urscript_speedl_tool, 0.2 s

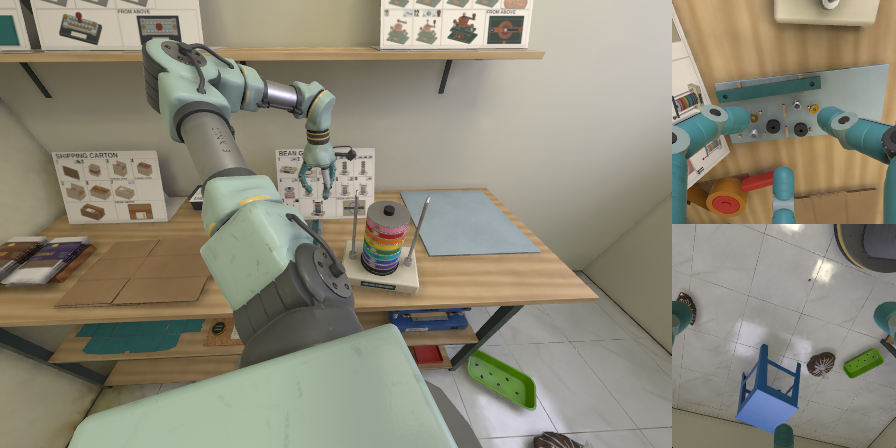R 394 325 -508, 1 100 0, 15 0 99, 140, tips 0 -79 146, 67 39 146, -68 39 147. L -46 373 595, 0 100 0, 38 0 -92, 56, tips 0 36 146, 31 -18 146, -31 -18 146. Base. Head 74 41. Camera 646, 0 66 76, 100 0 0

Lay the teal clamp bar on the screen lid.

speedl(in_tool([0.000, 0.000, 0.000, 0.00, 0.00, 0.00]), a=5) # right
rq_move(5) # right
set_thumb([0.000, 0.000, 0.000]) # right
set_index([0.000, 0.000, 0.000]) # right
set_middle([0.000, 0.000, 0.000]) # right
speedl(in_tool([-0.029, -0.072, 0.227, -0.03, -0.02, -1.53]), a=5) # left
rq_move(155) # left
set_thumb([0.000, 0.000, 0.000]) # left
set_index([0.000, 0.000, 0.000]) # left
set_middle([0.000, 0.000, 0.000]) # left
set_base([0.000, 0.000, 0.00])
set_head([0.00, 0.00])
